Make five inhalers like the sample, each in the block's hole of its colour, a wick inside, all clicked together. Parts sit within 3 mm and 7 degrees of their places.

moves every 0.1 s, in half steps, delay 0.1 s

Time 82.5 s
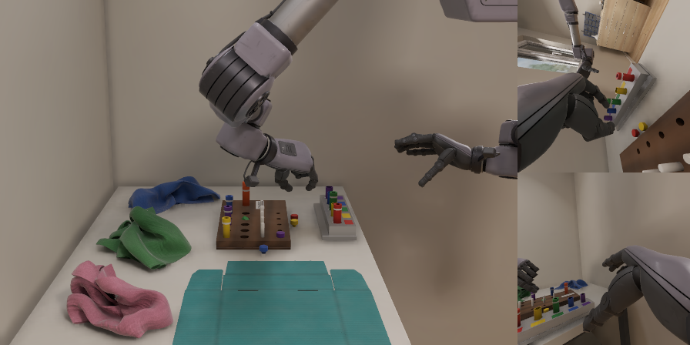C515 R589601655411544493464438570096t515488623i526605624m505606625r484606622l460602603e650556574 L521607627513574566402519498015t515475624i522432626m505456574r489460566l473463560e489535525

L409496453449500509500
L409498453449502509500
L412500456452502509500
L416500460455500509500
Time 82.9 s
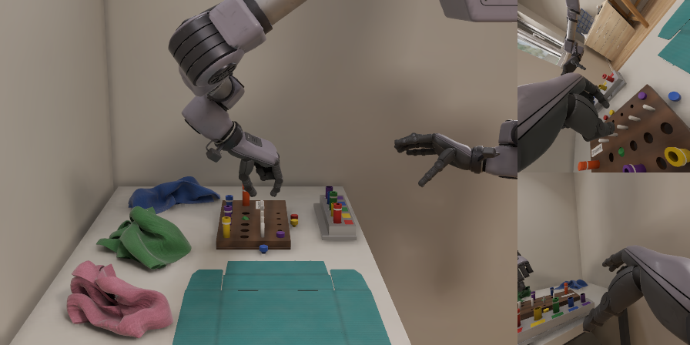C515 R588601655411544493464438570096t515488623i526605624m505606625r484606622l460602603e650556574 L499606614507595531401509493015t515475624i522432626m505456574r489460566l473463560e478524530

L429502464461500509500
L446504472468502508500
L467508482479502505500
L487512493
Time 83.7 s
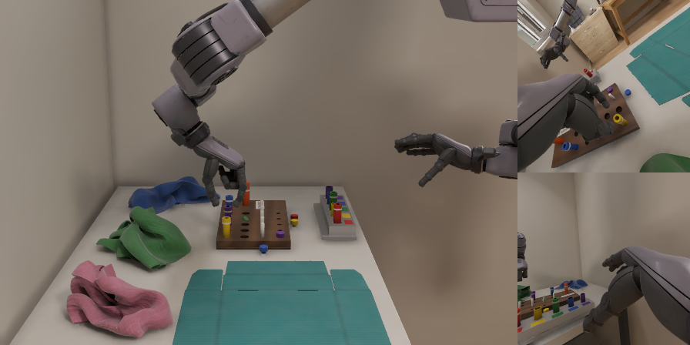C515 R589601655411544493464438570096t515488623i526605624m505606625r484606622l460602603e650556574 L482609605500600500400500492015t515475624i522432626m505456574r489460566l473463560e479526538

L501516496
L503532491
L503538491
L500532497t500499500i500502500
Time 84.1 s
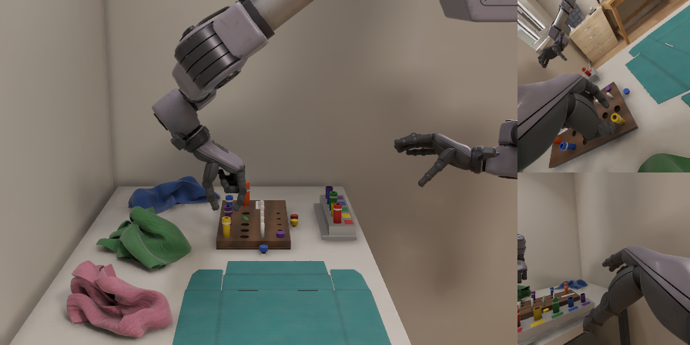C515 R588601655411544493464438570096t515488623i526605624m505606625r484606622l460602603e650556574 L482612604500600500400500492015t515475624i522432626m505456574r489460566l473463560e481528538

L500524500t500496500i500506500
L501516501
L500510500t500496501i500506500
Lt500497501i500506500
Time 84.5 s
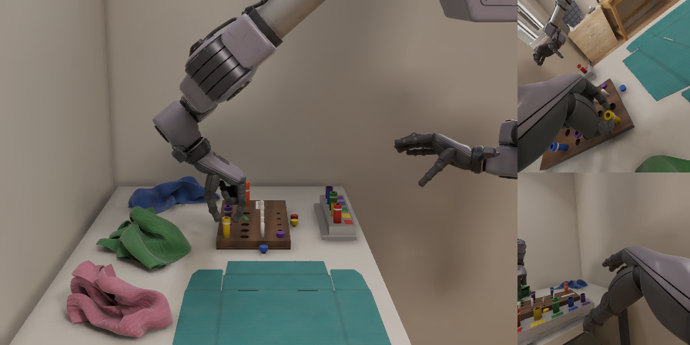C515 R589601655411544493464438570096t515488623i526605624m505606625r484606622l460602603e650556574 L482617604500600500400500492010t515472624i522437626m505456574r489460566l473463560e484533539

Lt500496500i500506500
Lt500498499i500502499
Lt500494498i499505498r500500499l500500499
Lt501489497i499509496m500500497r500500497l500500498
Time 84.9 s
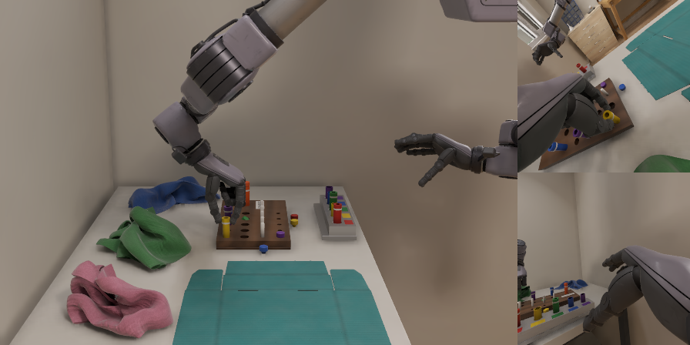C515 R589601655411544493464438570096t515488623i526605624m505606625r484606622l460602603e650556574 L482618604500600500400500492006t515470625i521441626m505456574r489460566l473463560e485533539

L500498500t501487497i499512496l500500497
L500482500t502488497m500500497r500500497
L504464501i499512496m500500497r500500497l500500498
L520452508m500500497l500500498
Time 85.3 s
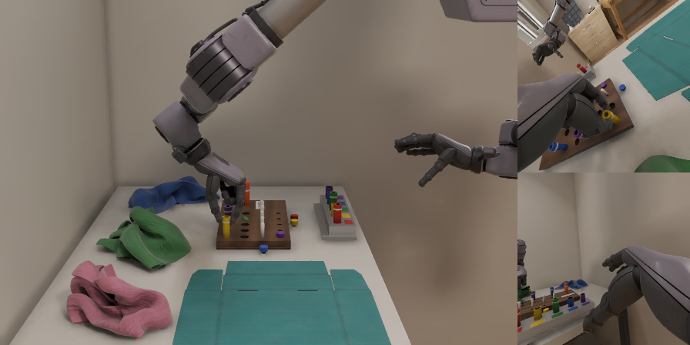C515 R589601655411544493464438570096t515488623i526605624m505606625r484606622l460602603e650556574 L482616604500600500400500492004t514468624i521441626m505456571r489460563l473463557e484532539

L546450519m500500497r500500497l500500498
L571456530
L585466536t503489497m500500497r500499497l500499498
L592476540
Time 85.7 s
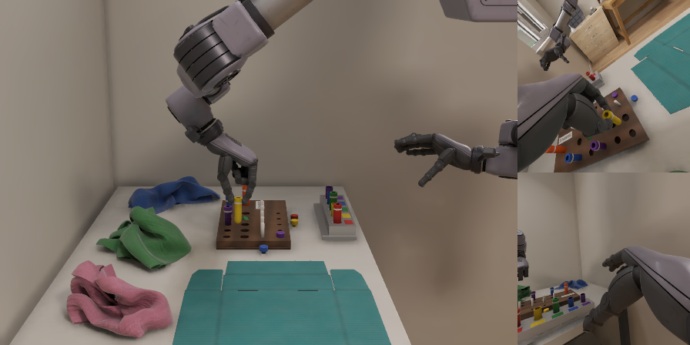C515 R588601655411544493464438570096t515488623i526605624m505606625r484606622l460602603e650556574 L491606607500600500400500492004t514468624i521442626m505456567r489459559l473463555e480527536

L598480543m500500497r500499498l500499498
L598484543
L597486541
L597488541m500499499r500499499l500499499
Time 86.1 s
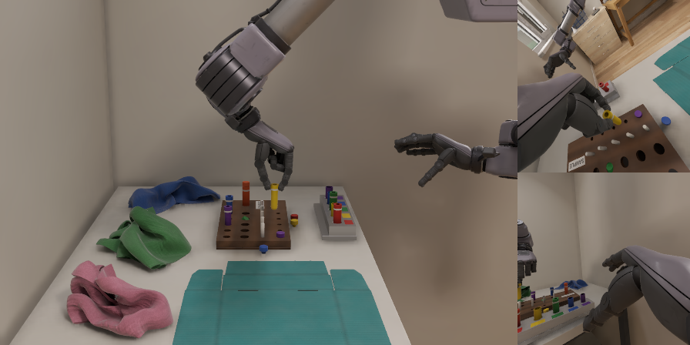C515 R589601655411544493464438570096t515488623i526605624m505606625r484606622l460602603e650556574 L510602616500600500400500492004t514468624i521442626m505456564r488458557l473461552e490539539

L595490543
L594494541
L588496538
L574498530
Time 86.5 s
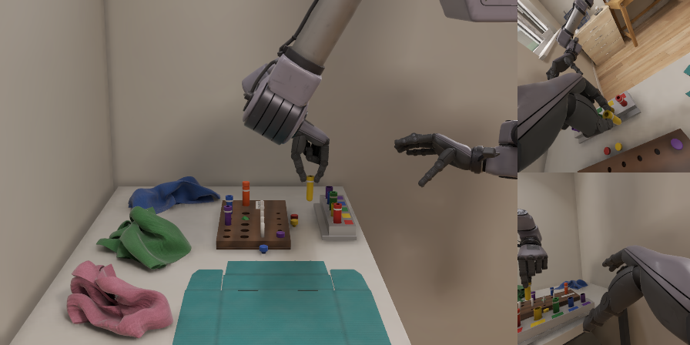C515 R588601655411544493464438570096t515488623i526605624m505606625r484606622l460602603e650556574 L530600624500600500400500492005t514468624i521442626m505455563r488457556l472460551e509552546

L554502522
L530508512
L510514504
hold
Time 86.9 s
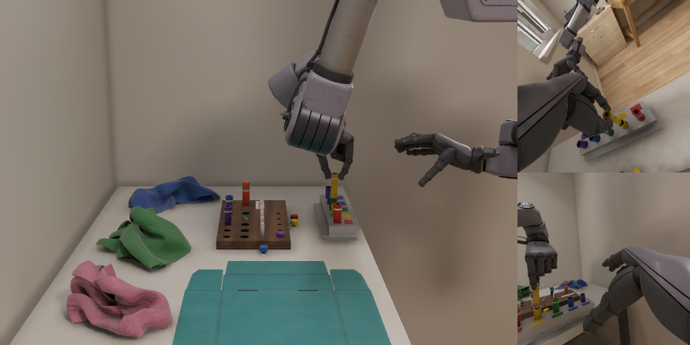C515 R589601655411544493464438570096t515488623i526605624m505606625r484606622l460602603e650556574 L542600629500600500400500492005t514468624i521442626m505455563r488457556l472460551e524558551

hold
L500500500
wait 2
L501502501
L504504501
L504508501t504489497i499512495l500499499
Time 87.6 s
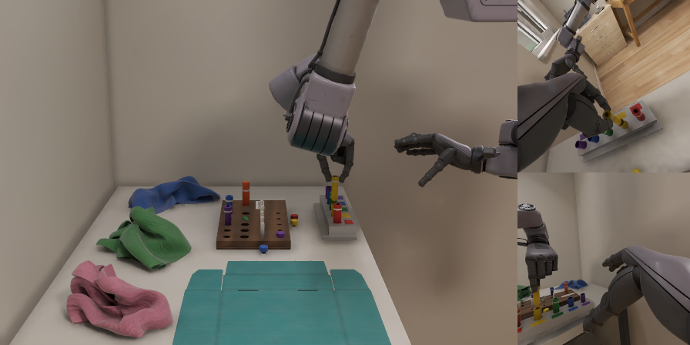C515 R589601655411544493464438570096t515488623i526605624m505606625r484606622l460602603e650556574 L542602629500600500400500492005t514468624i521442626m505455563r488457556l472460551e525558551

L501510501
L500512500
L500512500
L500514500
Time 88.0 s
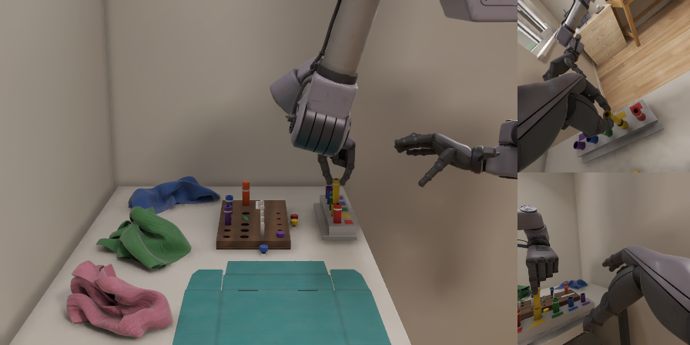C515 R589601655411544493464438570096t515488623i526605624m505606625r484606622l460602603e650556574 L542604629500600500400500492005t516469625i521442625m505455563r488457556l472460550e526558552

L499512501
L500512500501498499500
L499512499
L499512499
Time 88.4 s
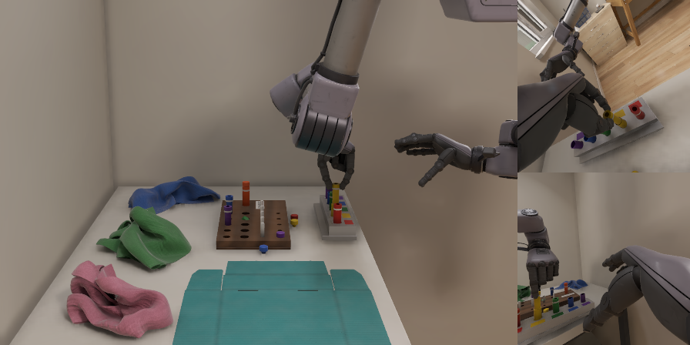C515 R589601655411544493464438570096t515488623i526605624m505606625r484606622l460602603e650556574 L542606630501600500400501492005t516469625i521442625m505455563r488457556l472460550e527559552

L499512501
L500512500501502499500
L499512499
L499510499t501488497
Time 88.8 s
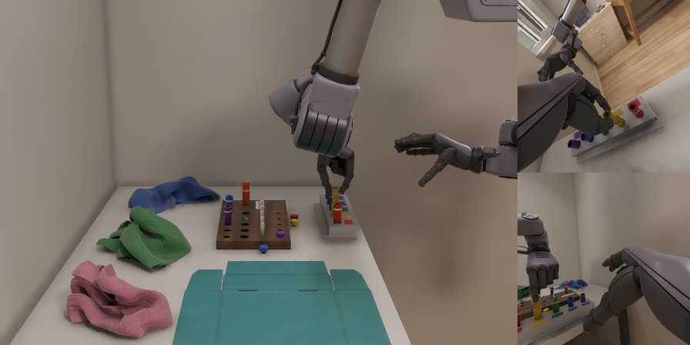C515 R589601655411544493464438570096t515488623i526605624m505606625r484606622l460602603e650556574 L542609630501600501400501492005t516469625i521442625m505455563r488457556l472460550e527559551

L500512500
L500512500501498499500t501489497i499511496
L500512500t501495499i499505499
L499508499t501500500i500499500
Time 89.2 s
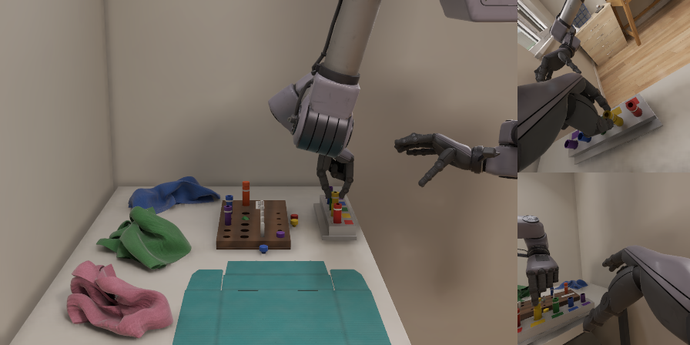C515 R589601655411544493464438570096t515488623i526605624m505606625r484606622l460602603e650556574 L542611629502600501400502492005t515469625i521442625m505455563r488457556l472460550e527559551

L500508500t501501500
L500506500t501501500
L500506500i500500499
Lt500501500i500499500
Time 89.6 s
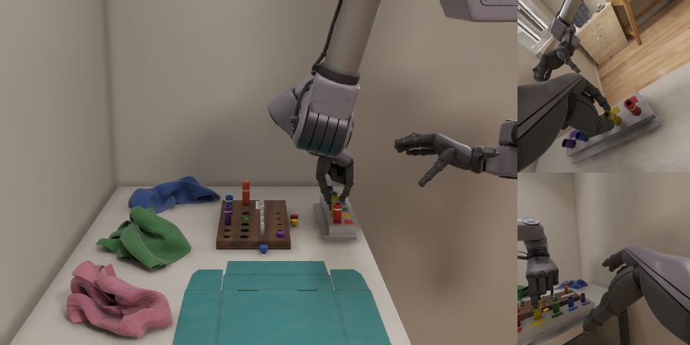C515 R589601655411544493464438570096t515488623i526605624m505606625r484606622l460602603e650556574 L542613629502600501400502491008t515471625i522440626m505455563r488457556l472460550e527559551

Lt500505500i500494500m500500501r500500501l500500501
Lt500506499i501492500m500501505r500501505l500501504
Lt500503499i501494500m500502507r500503506l501503505
Lm500501507r500502507l501502506
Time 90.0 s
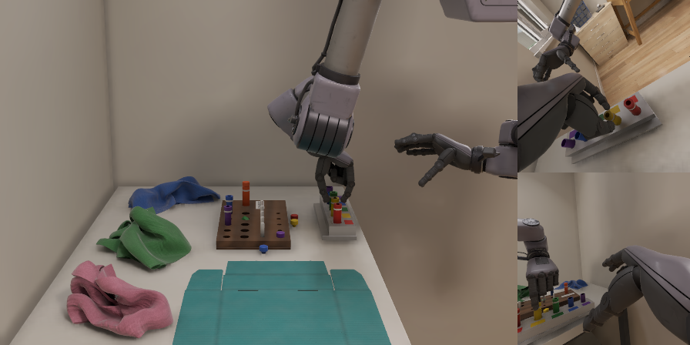C515 R589601655411544493464438570096t515488623i526605624m505606625r484606622l460602603e650556574 L542614629502600501400502491014t516475625i522435625m505456565r488458558l472460552e527559551

L500488500m500500506r500501505
L500472500l500500503
L480468506500496500500r500500502l500500502
L451480511497488500500m500500501
